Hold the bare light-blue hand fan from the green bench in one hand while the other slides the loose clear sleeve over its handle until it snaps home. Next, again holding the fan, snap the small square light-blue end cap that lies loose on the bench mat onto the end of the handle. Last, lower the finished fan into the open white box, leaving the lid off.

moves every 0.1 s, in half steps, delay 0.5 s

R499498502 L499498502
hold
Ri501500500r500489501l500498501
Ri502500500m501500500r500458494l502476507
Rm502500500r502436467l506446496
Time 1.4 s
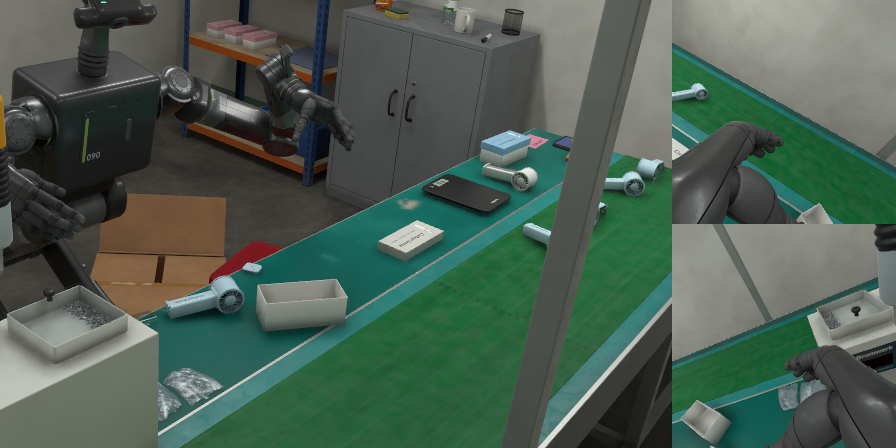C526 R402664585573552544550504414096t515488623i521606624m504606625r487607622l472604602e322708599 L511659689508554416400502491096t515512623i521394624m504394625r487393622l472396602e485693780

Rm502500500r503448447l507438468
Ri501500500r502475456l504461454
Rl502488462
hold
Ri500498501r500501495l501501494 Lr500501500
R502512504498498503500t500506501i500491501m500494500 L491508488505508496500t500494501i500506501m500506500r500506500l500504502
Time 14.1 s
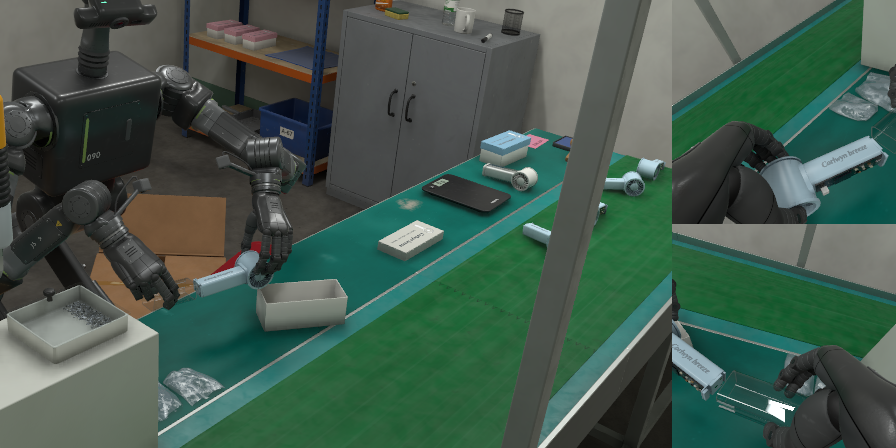C526 R441710595527592529571502430035t515521624i524570626m507571625r489542556l478542551e351717600 L481705628476596484446500584051t514486624i520421625m503421625r487421621l473424609e488695727

R508496509
R507496508
R501500508
R497504510 Lt502478496r500502500
R493510512501502498500
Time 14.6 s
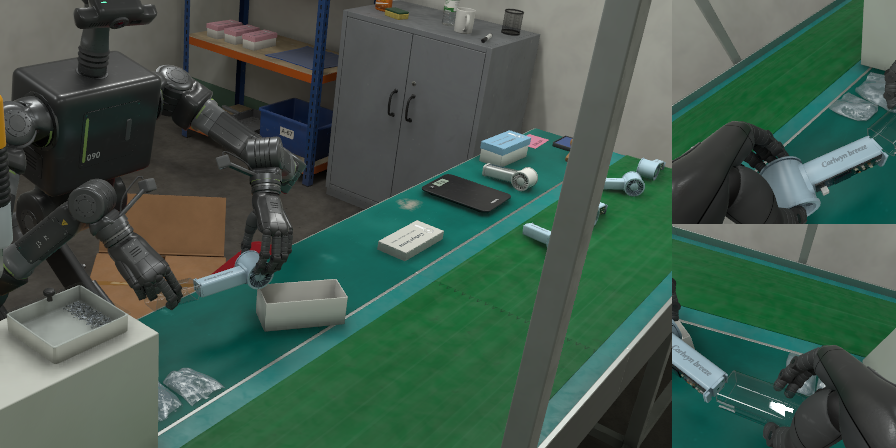C526 R443711596524592530571505430035t516521624i524570626m506571625r490542556l478542551e354716600 L481706628476596484446500584051t514486624i520421625m503421625r487421621l473424609e488695727

R492512514502504497500
R492512514506510492500
R493510515510516487500
R495510514512520484500
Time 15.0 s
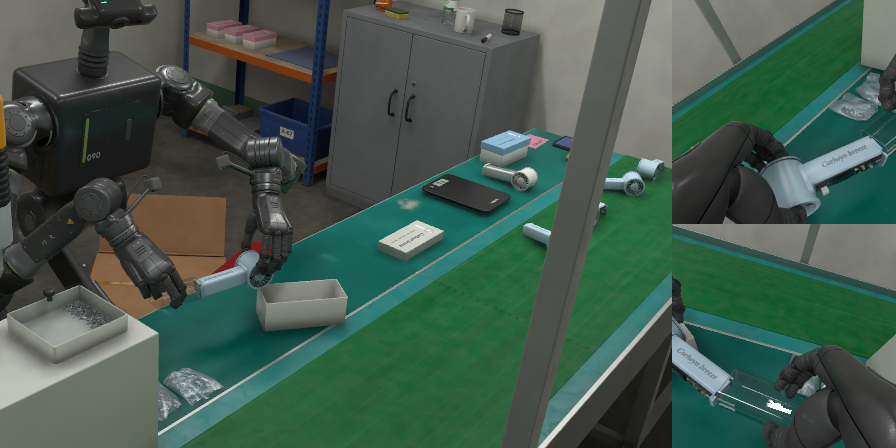C526 R444711598524592530571505430035t516521624i524571625m506571625r490543556l478542551e355716600 L481705628476596484446500584051t514486624i520421625m503421625r487421621l473424609e488695727

R496508512512520484500t500519495
R500506513512518484500
R503504512510514487500
R504500511508508493500
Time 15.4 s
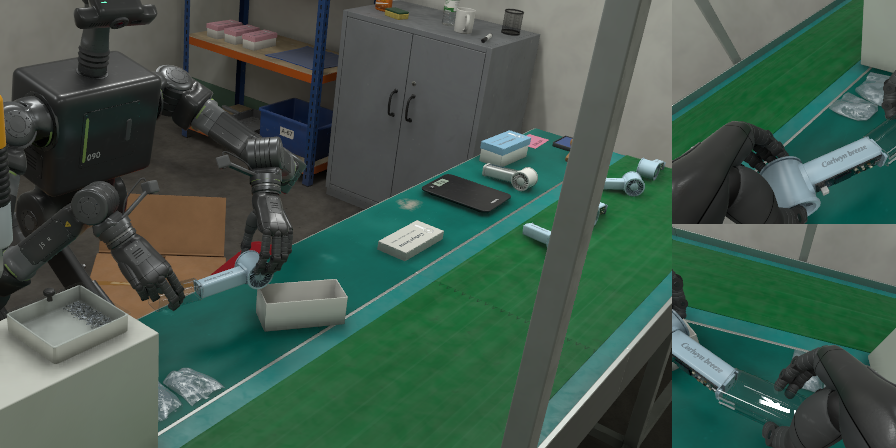C526 R443713600529591531568504426035t517521624i524571625m506570625r490543556l478542551e351720604 L481706628476596485446500584051t515486624i520421625m503420625r487421621l473424609e488695727

R505496506
R505494504500500500500
hold
hold
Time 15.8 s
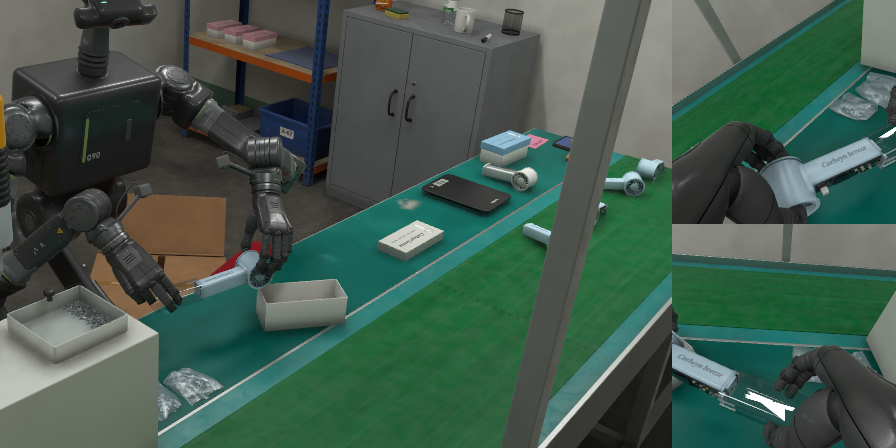C526 R444715602543584534558504418035t516521624i524571625m506570625r490543556l478542551e348725610 L481705628476596485446500584051t515486624i520421625m503420625r487420621l473424609e488695727

hold
R521494516t503533489i498482495m500485495r500500501l501500501 Lt502465491i500519497m501510498r501504500
R542492530t506549477i497474490m499477490 Lt505448479i500529493m501515496r501507499
R557490541502498501500t507552474i497472489m499475489 Lt506445476i500531492m501517496r501508499
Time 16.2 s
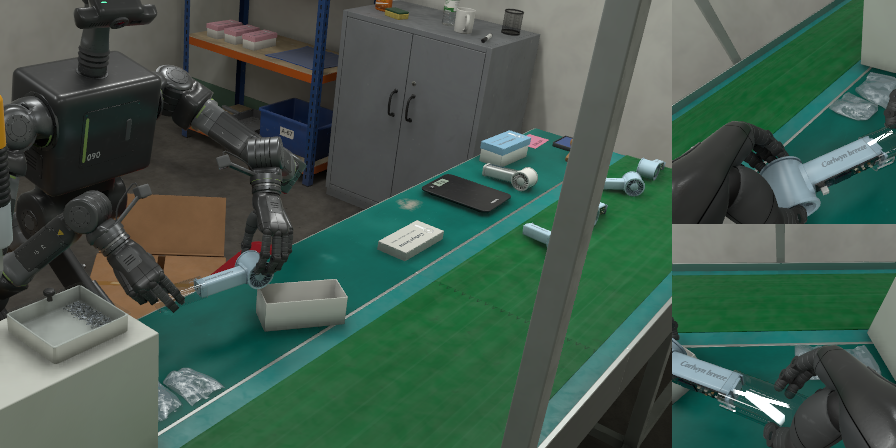C526 R445715603545582535556505417035t515521624i524570625m506571625r490543556l478542551e349726611 L481705628476596485446500584051t515486624i520420625m503420625r487420621l473424609e488695727

R557490541t507552473i497470488m499474488 Lt506445475i499533491m501519495l500502500
R553488539r500500499l500500499
R552488538502500501500
R543490533t507553472i493472489
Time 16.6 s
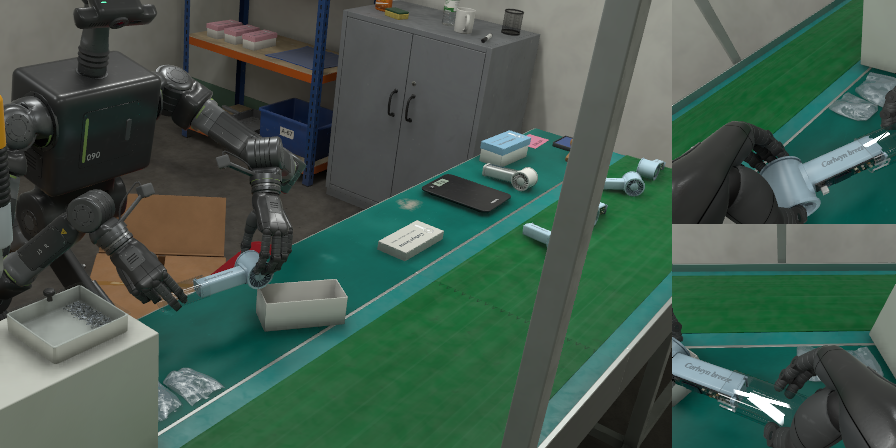C526 R448714606545582535556505417034t515522624i523570625m506570625r490543556l478542551e353726611 L481705628476596485446500584050t515485624i521421625m504420625r487420622l473424609e488695727

R530492526500500500500
R524494521498498499500
R526492522497498498500
R528492526
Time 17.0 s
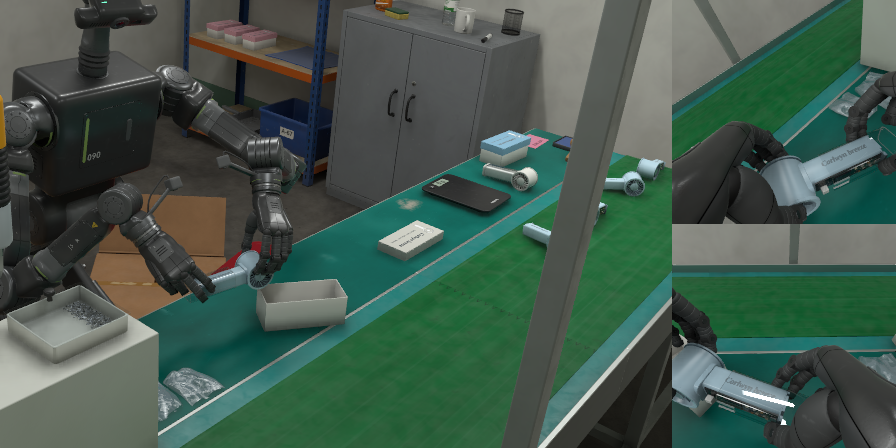C526 R460713613544583536556506417033t515521624i528569625m505570625r490543556l478542551e366725613 L481705628475596485446500584049t515484624i520420625m504420625r487421622l473426609e488695727

R531490529
R532490530499496494500
R533488533
R525488530
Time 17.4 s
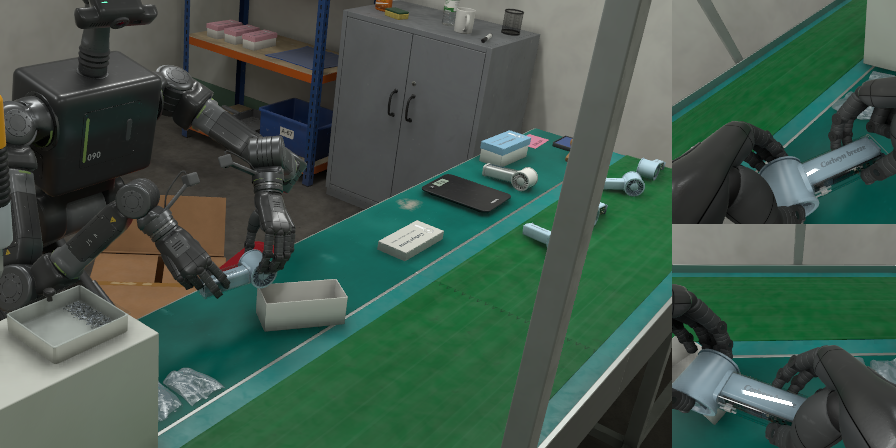C526 R465712616543583534555505417033t512522624i527569625m504570625r490542556l478542551e372725614 L483705628476596485445500584049t513485624i519421625m504420625r487420622l473426609e488694727

R517486523
R500490513
R486492502502492497500
R476494494
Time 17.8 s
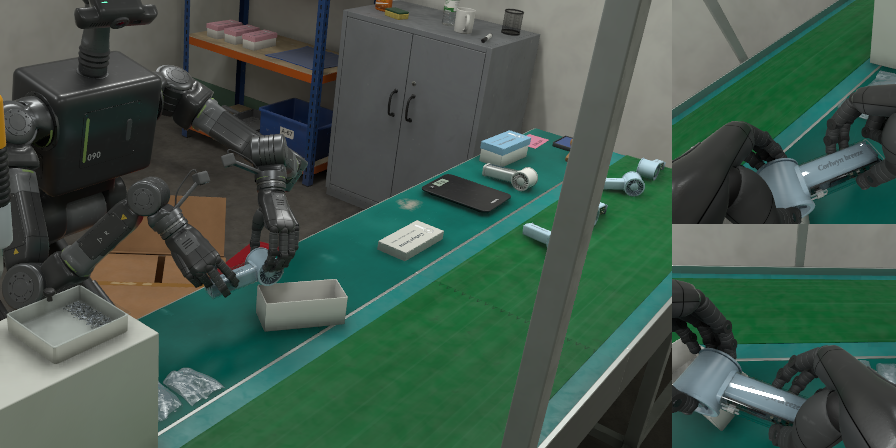C526 R469713618544584532554504416033t508522624i527569625m503570625r490542556l478542551e376724616 L485704629478596484444500583049t508485624i517421625m504420625r487420621l472426609e489694728

R473496489504494498500
R470498487
R468500483
R475498486t510553472m501473487r500501500 Lt508444475m499518495
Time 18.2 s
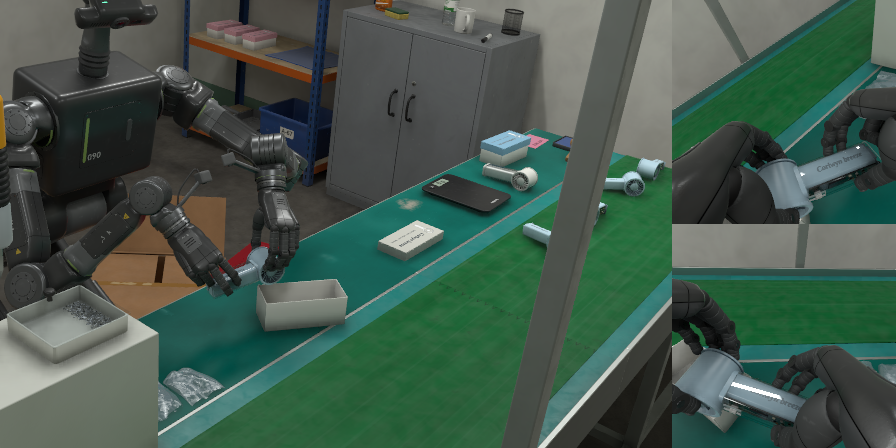C526 R468712618544584533554505416033t508522624i527569625m503570625r490542556l478542551e375725616 L484704629477596484444500583049t508485624i517421625m504420625r487420622l472426609e489694727

R486500492502500501500
hold
R492500494
hold
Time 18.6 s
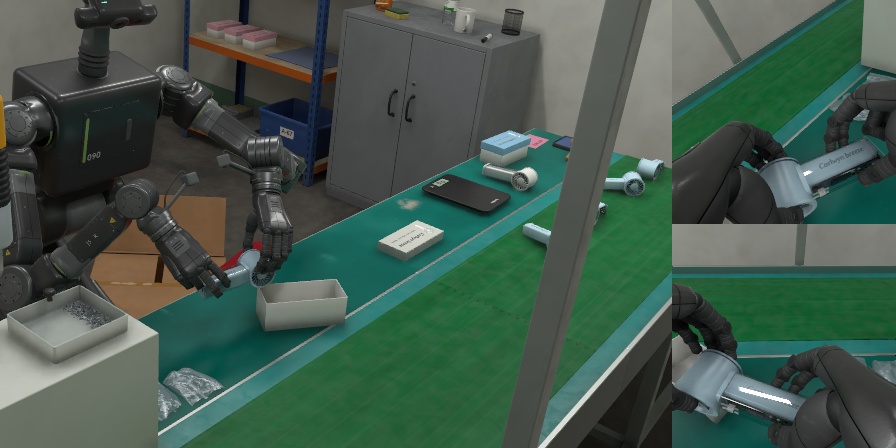C526 R463712615544583535556505418033t511522624i529569625m504570625r490542556l478542551e369725614 L480705628475596484447500584049t513485624i519421625m505421626r488421622l472426609e488695726

Rt504530491i495485496m504486495 Lt504446476m500518495
Rt499500500i500499500m500499500
Rt500499500i500501500m499501500 Lt503447477i501532491m500517495r500507499
R492500494499502502500t499499500i501501500m498501500
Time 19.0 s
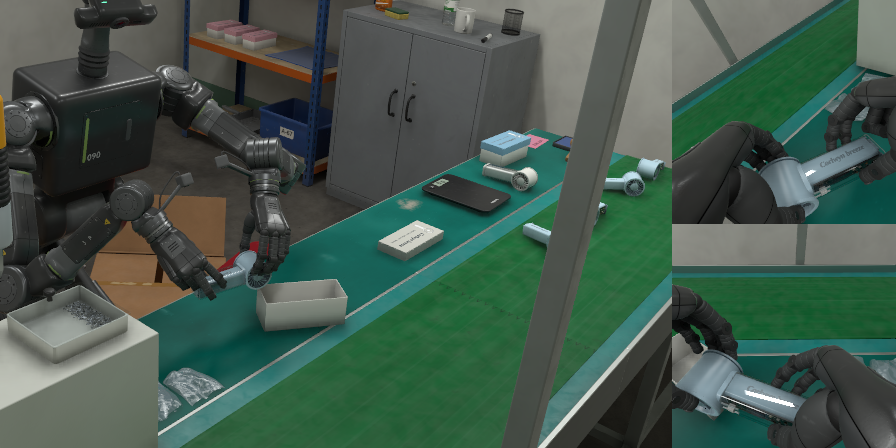C526 R462712615544582536557506418033t511522624i528569625m500570624r490543556l478542551e369725614 L480706627474595485447499585049t513485624i520421625m504421626r488421622l472426609e488695726

Rt499499500i500502500m499502500
Rt499499499i500503500m500502500
Rt501493499i499507500m502509500r500498503l500499503 Lt505448478i499531491
R499498502t503491499i497509500m503512500r500499503
Rt504493500m505509500r500498506l501498506
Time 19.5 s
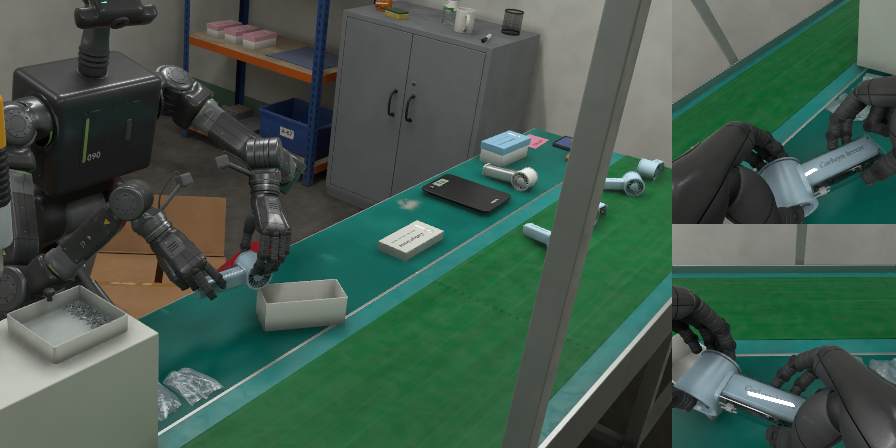C526 R461713614543582536557506418038t511518624i528571626m500571625r490543556l478542551e368725614 L481706627475596484446500584049t511485624i520421625m504421626r488420622l472426609e488695726

Rt503499501i497503500m504502500l500499504
R499494502t501502501m504498500l500500503 L514496511497500500500
R499486502t501503501r500500502l500500502 L541494529495500504500
R499480502t500502500i499500500r500500502 L557494541485498509500
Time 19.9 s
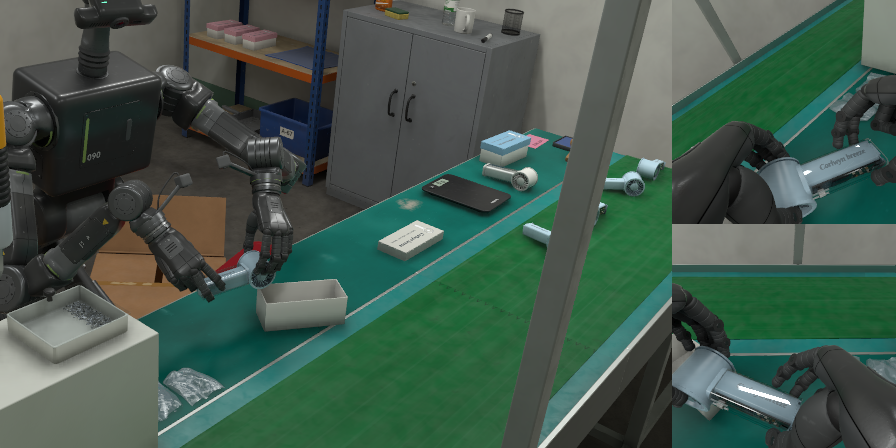C526 R461713614543583536556506418047t511514624i528576626m500577625r490542557l478541552e368725614 L481706628476596484446500584049t509485624i520421625m505420626r488420622l472426609e488695727

R500480503r500500502 L552490540476494514500
R499480502r500500502l501500501 L538490532470492520500
R499480502 L526486522469492521500
R497478500 L521488519467494520500
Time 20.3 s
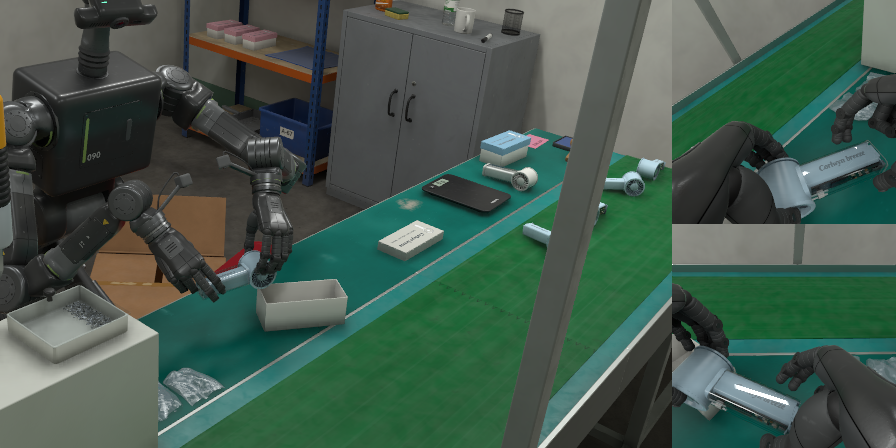C526 R461712614543583536556506418055t515511624i524581626m505582625r490541562l478540557e369725613 L483705629475596483446501584049t508485624i519421625m504420626r488420622l473426609e489695730

R497480500r500499501l500499501 L519488517468494518500
R499478502 L519490517467492520500
R499476502 L519490517469492521500
R503476520496494502500 L518490516469494521500e479528537
